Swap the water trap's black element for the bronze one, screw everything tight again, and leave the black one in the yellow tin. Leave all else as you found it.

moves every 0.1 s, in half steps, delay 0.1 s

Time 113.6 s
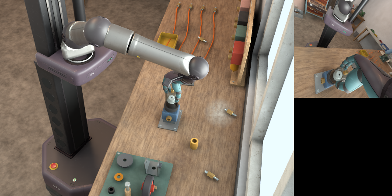C545 R526759513501600499446501584044t516515625i523575626m506574625r490543556l478542551e460685511

R493498498500524502500t500498500i500502500m500502500
R493498498502542501500t500496500i500504500m500504500
R494500499502576501500t501495500i500507500m500507500r500498502l500499502
R496500501502606500500i500505500m501507500r500497504l501498503
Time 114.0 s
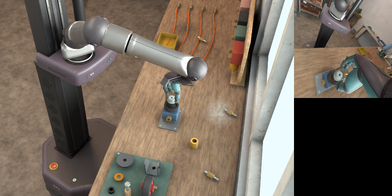C545 R525759513501600499456501590050t515512625i523578626m505577625r490543556l478542551e458684511

R498498500500630500500t500500499m501504500r500498507l501498506
R498496500502638500500t500502500l500499504
R498496500502642500500r500500503l500500503
R498498500501640498500r500500502l500500502
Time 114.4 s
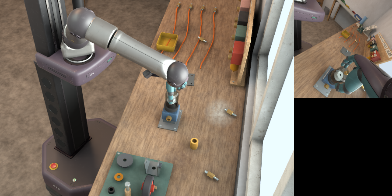C545 R525759513499600499531501595057t515510624i523582626m506583625r490541563l478540557e442673515

R498498500501640498500r500500502
R498498500501640498500r500500502
R500498500501636498500r500500502l501500501
R498498499500630498500
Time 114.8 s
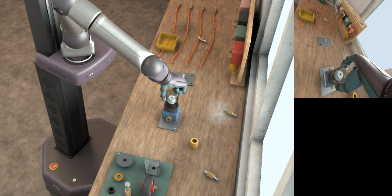C545 R525759513499600500586501551057t516511625i523582626m506583625r490541564l478540558e434662527

R498498500500614498500
R498498500500598498500l500499501
R499496502500582498500
R500496500500570498500e537482586
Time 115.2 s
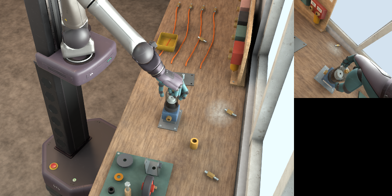C545 R525760513499600500599501483057t516511625i523582626m506583625r490541566l479539559e436653547

R500496502500562498500
R500496500500558500500e535494568
R499498502500556500500
R498498500500556500500e532500556
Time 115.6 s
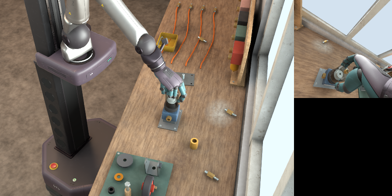C545 R525760513499600501585501447057t516511625i523582626m506583625r490541566l478539560e443650561

R498498500500562500500
R498498499500568500500
R498496499498576499500
R498498499498592499500
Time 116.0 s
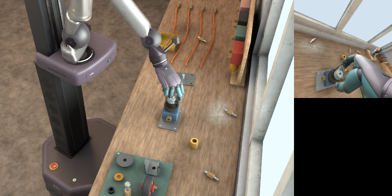C545 R525760513499600501557502418057t516511625i523582626m506583625r490541566l478539560e451651573

R500496498498610499500
R498498500500628500500e588538538
R498498500500634500500
R497500503500618500500
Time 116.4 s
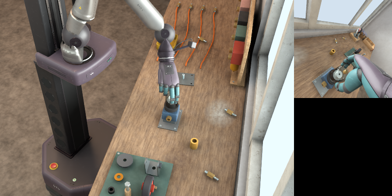C545 R525759513500600500506500400057t516511625i523582626m506583625r490541566l478539560e460655579

R499502502502592500500
R497502503502556501500
R496502501
hold
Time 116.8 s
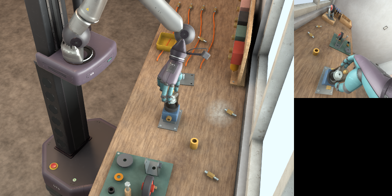C545 R525759513501600500449500414057t516511625i523582626m506583625r490541566l478539560e473662581

hold
hold
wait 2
R498498499500496498500t499509500i500491500m500495500
R498498499500492498500t499510500i500490500
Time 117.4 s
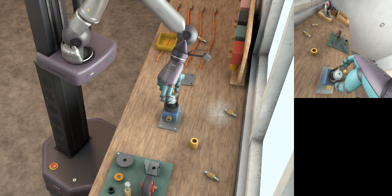C545 R525759513500600500447500415054t515513625i523581626m506582625r490541566l478539560e474662581

R496498499500478500500t500504500i500495500m500495500
R496498501500460500500t500499499i500501499m500495500
R498498499500426500500m500495500
R498498500500396500500t500506499i500496499m500498499
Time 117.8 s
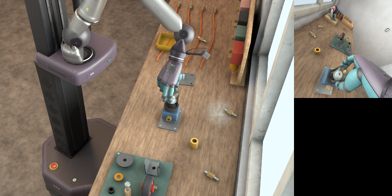C545 R525759513500600500465500406049t515514624i523579625m506576625r490541566l478539560e469659581

R498498500500374500500t501521497i499488499m500493498r500500498l501501498
R499498502500370500500t502533492i499483497m500487496r500500497
R498498500500384498500t502535490i498481496m500484495l501500497
R499498502500400498500t502535490i498479496m500482495r500500497l501500497
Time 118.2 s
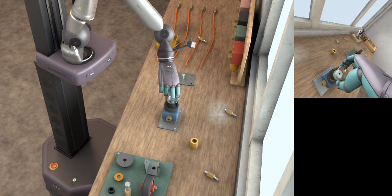C545 R525759513499600501529501404044t515518624i524577625m506576625r490541564l479539558e458654577

R499498502500416498500r500500497
R499498502500428498500t503533490i498480496l500500498
R498500500500438500500t504530491i498481496m500483495r500500497l500500498
R498500500500442500500t504527493i498483497m500485496l500500498e464500439
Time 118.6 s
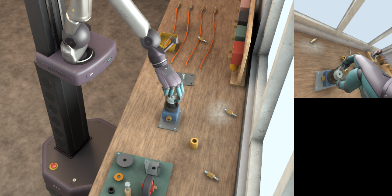C545 R525759513499600500571501430044t514518624i524577625m506576625r490540561l479539555e448651568

R499500502500444500500t504525494i498485497m500487496r500501497l500501498
R499500502500442500500t504523495l500501498e465506434
R497500503500438500500t504522496i498486498m500488497r500501498e466508430
R497500503502432500500r500501498l500501499
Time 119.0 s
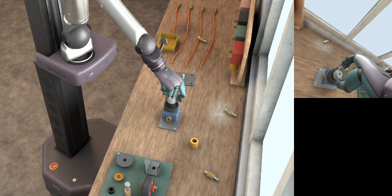C545 R525759513499600500590501457044t515518624i524577625m506576625r490541558l479540552e441651558

R497500505502424500500t502522496m500489497l500501499
R497500505502408500500t502522495m500488497r499501499
R497500505502390500500t502523495i498485497r499501499l500501499
R497500505502374500500
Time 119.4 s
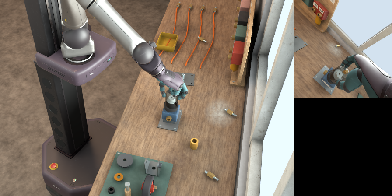C545 R525759513499600499599501510044t514518624i524577626m506577625r490542556l478542551e434656538

R497500505502366500500t504525494i499484497m500487496
R495500505500360502500r500501500e537580390
R495500505500360502500
R495500505500358502500t505526494i498485497
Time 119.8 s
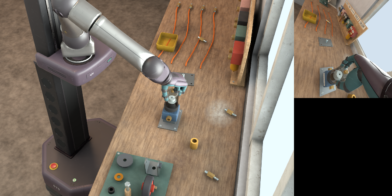C545 R526759513500600499570500571044t514517625i524576625m505576625r490543556l478542551e435665523

R493500504500360502500
R493498504499358502500
R494496501499362502500
R498494500499384504500
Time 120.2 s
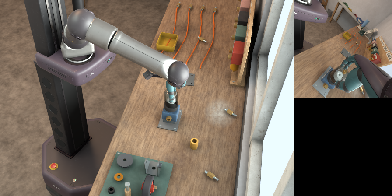C545 R525758513502600499485501599044t517516625i524576625m505575625r490543556l478542551e451681511

R498494500499412504500t501527493m501489497
R498496500499448504500
R496498501499474502500
hold
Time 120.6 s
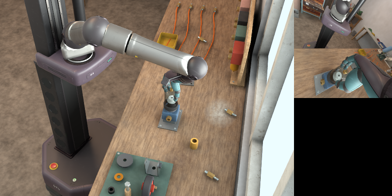C545 R525758513501600500448500585044t516517624i524576625m506575625r490543556l478542551e459685511

hold
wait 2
Rt501526494m500489497
hold
R500498502
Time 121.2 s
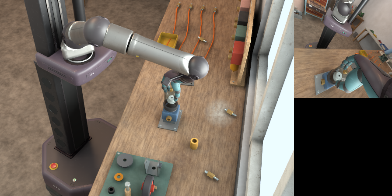C545 R525758513500600500447500585044t516517624i524576625m506575625r490543556l478542551e460685511

hold
hold
hold
R498472500500504500500
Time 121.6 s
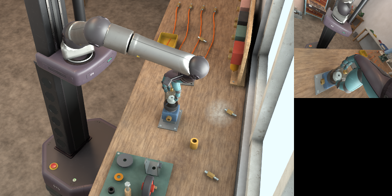C545 R525758513500600500447500585044t516517624i524576625m506575625r490543556l478542551e460685511

R498444500500514500500t501525494i498486497m500490497
R498420500500546500500
R498414500500582500500
R501418504500610500500
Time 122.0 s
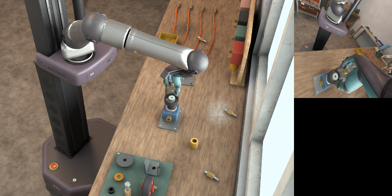C545 R525749513500600500460500592044t515516624i524576625m506575625r490543556l478542551e458682513

R508426506500622500500
R520444514500624500500t502526494m500489497
R531464517500624498500
R543482523500624498500
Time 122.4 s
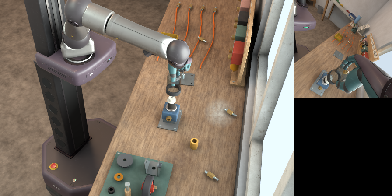C545 R527737515499600499529501596044t515517624i524576625m506575625r490543556l478542551e445670519

R550494527500624498500
R555500530501626498500
R555504530500624498500
R552504528500618498500
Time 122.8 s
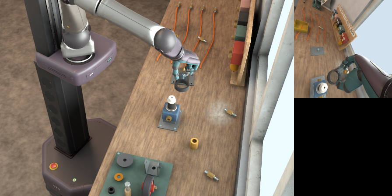C545 R536736519498600500586501552044t515517624i524576625m506575625r490543556l478542551e438659533

R548506527498610499500
R543508524497602497500
R539510524497592497500
R534512521499584496500
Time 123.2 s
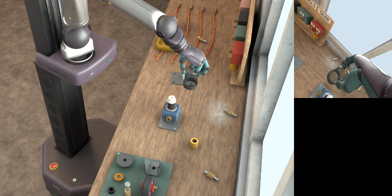C545 R545738523498600501599502483044t515517624i524576625m506575625r490543556l478542551e442652554

R531518519500580498500
R529528516500580500500
R527536516498582500500
R522558513496586499500
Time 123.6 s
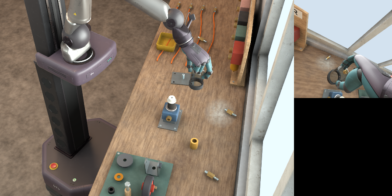C545 R550742526499600502583502445044t515517624i524576625m506575625r490543556l478542551e448651561

R515588509496590499500
R507614504498592499500
R502628501498590500500
R498618500498580500500
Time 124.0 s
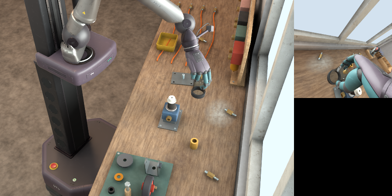C545 R553760527500600501538501408044t515517624i524576625m506575625r490543556l478542551e469659572

R496600499498564500500
R496574499498542499500
R496554499500522500500
R498534499
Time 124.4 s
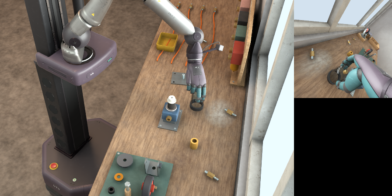C545 R553774527500600500510500400044t515517624i524576625m506575625r490543556l478542551e480666576

hold
R498506500
hold
hold
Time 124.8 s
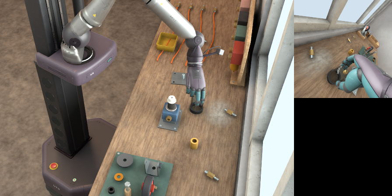C545 R553777527500600500508500400044t515517624i524576625m506575625r490543556l478542551e483669577

hold
R498498500t502520496i498489498m501492498
Rt501507499i499496499m500497499
R498496499t500499500i500501500m500501500
R498490499500502498500t500497500i500503500m500503500
R496468499500510498500t500495500i500505500m500505500
R496440499500518500500t500495500i500506500m500506500r500498503l501498504
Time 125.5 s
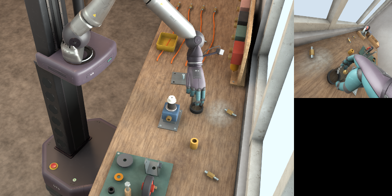C545 R553777527500600501508501400049t515514624i524578625m506577625r490543556l478542551e483669577

R494408499500532500500t500497500i500503500m500504500r500499503l500499503
R489392497500546500500r500498506l501498506e478482495
R470398487500570500500t500501500r500499503
R451416475500592500500r500500502l500500503
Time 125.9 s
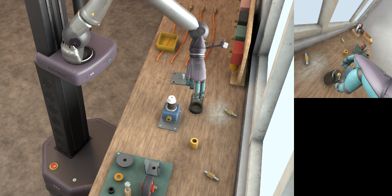C545 R552762527500600500487500401058t515510624i523583625m506582625r490541561l478540555e478665576

R431448463500608500500r500500502l500500502
R420472458502614500500l500500502
R415488455502616501500r500500502l501499502
R413494455502616501500r500500502
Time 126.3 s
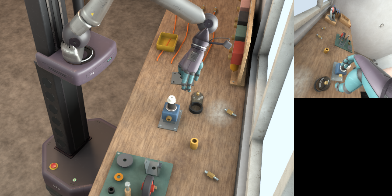C545 R541753522501600500432501426057t515511624i523583625m506583625r490541563l478540558e482668574

R417500456500612502500r500500502
R425510461500604502500
R445530470500586502500r500499501
R467550481500564500500r500499501
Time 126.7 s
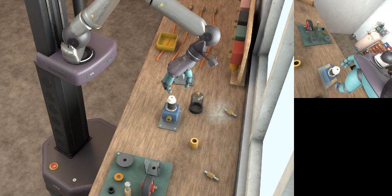C545 R529753515501600500403501475057t515511624i523583625m506583625r490541565l479539559e485670569

R485560491500542500500
R493554498500528500500
R496536499500516500500
hold
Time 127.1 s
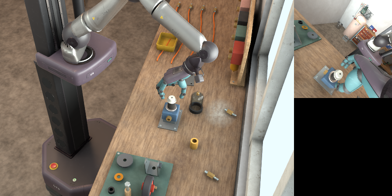C545 R526763513500600500400500508057t515511624i523583625m506583625r490540566l479539559e490676564

R498504499
hold
hold
Rt500506500i500494500m500494500
Rt500512500i500488500m500488500
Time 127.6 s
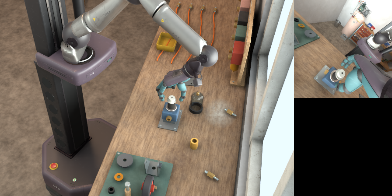C545 R526764513500600500401500510057t515511624i523583625m506583625r490540566l479539559e490677563

Rt500512500i500488500m500488500
Rt500511500i500488500m500488500
Rt500510500i500488500m500488500
Rt500510500i500495500m500495500
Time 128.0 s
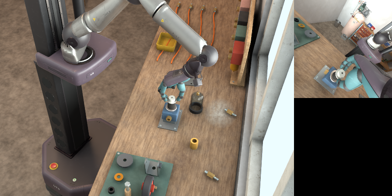C545 R526764513500600500400500510031t515523624i524570625m506570625r490540566l479539559e490677563

Rt500499500i500498500m501500500
Rt501505498i499496498m500498498r500500499
Rr500500498l500500499
Rt501508498i499493499m500494499l500501498
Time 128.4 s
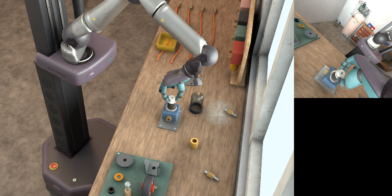C545 R526764513500600500401500510022t515528624i523565625m506565625r490540565l479539559e490677563

Rt501508499m500494499r500501498
Rt501509498i500494499m500493498r500501498l500501498
Rt501510498
Rt501511497i499493498m500492497r500500498
Rt501512497m500491497l501500499
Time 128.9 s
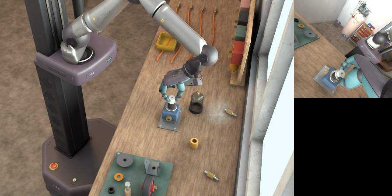C545 R525763513500600500401500510020t515529624i524562625m506565626r490541562l478540556e490677564

R498500499500488500500t501513496
R500500498500476500500t501515496i499493498m499490496
R500500498500460498500
R498500499501448498500t502516495i499492498m499489496r500501499l500500499
R498500500501434498500t503517494m500488495r500501498
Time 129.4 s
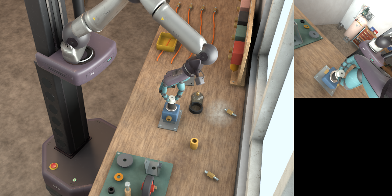C545 R525763513500600500400500495019t514530624i524562625m506565626r490541561l479540556e488675566

R500500500500420500500t503518494i499491497l500500499e463462526
R500500500500398498500t503520494m500488495l500500499
R500500500500378498500
R500500500500366498500t503522493i498490497m500486494r500500499l500501499
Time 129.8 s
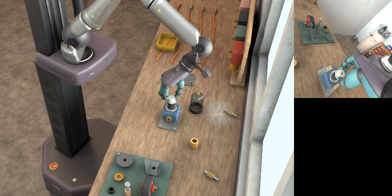C545 R525763513500600500410500456019t515530624i524562625m506564626r490542560l478540554e484670570

R500500502500360500500t504523492i498489497r500501498l500501499
R500500502500360500500t504524491m500485493l500501499
R500500502500360500500t504525491i498488496l500500499
R499500504500362498500t505526490m499484492
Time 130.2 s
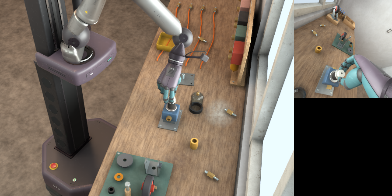C545 R525763513500600500468500405018t514530624i524562625m506564626r490542558l478541553e469659573

R499500504500368498500t505527489i497487495r499500499l501500499
R499500504500386500500t505527490i497488496r499501498l501501499
R497500505500404500500t505525491
R497500505502420500500l500500499
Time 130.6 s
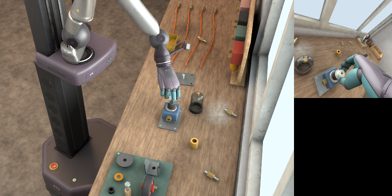C545 R525763513500600500543500410018t515530624i524563625m505564626r490543557l478541552e454652570

R497500505502432500500t504524491r500500499l500500499
R497502505500442500500t504523492
R497502505500446500500m500484493e459504432
R497502505500448502500t504522492m500485493
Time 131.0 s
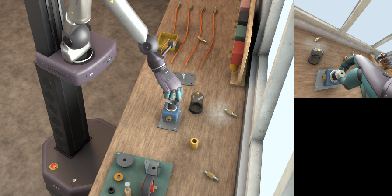C545 R525763513500600500577500436018t515530624i523563625m505564626r490543556l478542551e446651560

R497502505502448501500i498488496e453514417
R497502505502446501500
R495502505502436501500e445530394
R495502505502420501500
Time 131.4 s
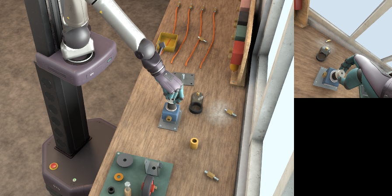C545 R525763513500600499594500466018t515530624i523563625m505564626r490543556l478542551e436654543

R495502505502402501500
R495502503502386501500
R495500503502372501500t504523491i499487496m501484492e465616348
R495500503500364502500
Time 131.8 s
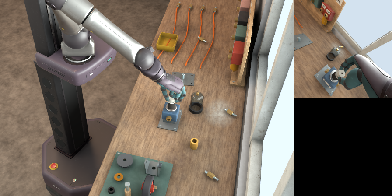C545 R526763513500600499599500513018t514530624i523563625m505564626r490543556l478542551e427663524

R495500503500362502500
R493500504500360502500
R492500502500360502500
R494500501500360502500
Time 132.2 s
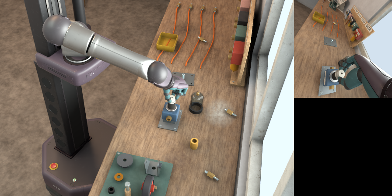C545 R526763513501600499551500586018t514530624i525562625m507565626r490543556l478542551e434687502

R494500499501360504500t506523492i497489496m499484492
R494500499499360504500
R494500499499378502500
R496500499499406502500
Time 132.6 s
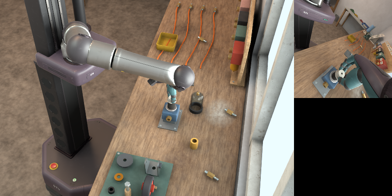C545 R526763513501600500482500598018t514530624i524562625m506564626r490543556l478542551e449696500

R496500499498442500500t506525491
hold
R495500497498490500500
hold
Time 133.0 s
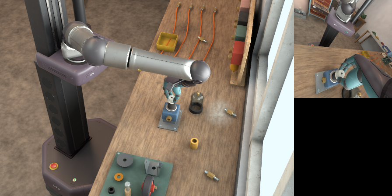C545 R526763513501600500442500581018t515530624i524562625m506564626r490543556l478542551e458698502

hold
R495498497500506500500t505523492
R495498497500512500500t502511497i499495499m500493497
R495498497500524500500t500499500i500501500m500501500
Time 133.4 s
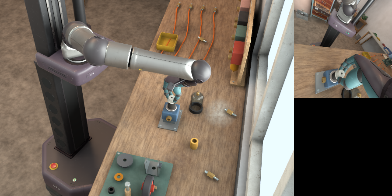C545 R526763513500600500441500581019t515529624i524562625m506564626r490543556l478542551e459699502

R493498498498542499500t500497500i500503500m500503500e468496487
R493498498498578499500t501496500i500505500m500505500
R496498499500614498500t501494500i500507500m500507500r500499502l500499501
R496498499500638500500r500498506l501498505
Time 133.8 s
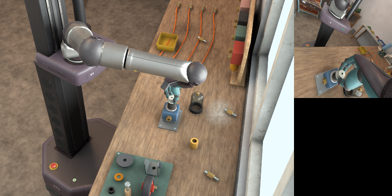C545 R525763513500600499467501594026t515526624i524566625m506568626r490543556l478542551e450696500

R496498501502648500500t500498500m500502499r500499505l500499504
R496496501502652500500r500499503l501498504
R499496502501652498500r500500502l501498503
R499496502501652498500m500499500r500500502l501499503
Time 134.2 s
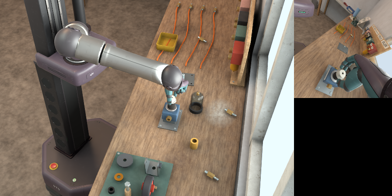C545 R525763513499600499549502587033t515523624i524570625m506571625r490541561l478539556e431683505

R499498502501650498500r500500502
R499500502500646498500r500500502l500500502
R499500502500636498500r500500502
R498498500499616496500r500500502l500500501
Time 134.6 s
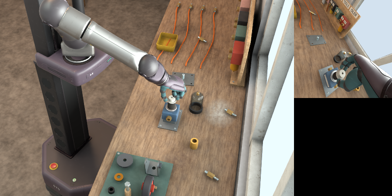C545 R525763513498600500595502530033t515523624i524570625m506570625r490541563l479539558e426667519

R498496500499594496500
R498496499499576496500r500499501e558456622
R498494500498564499500r500499501e552470605
R498494500498556499500
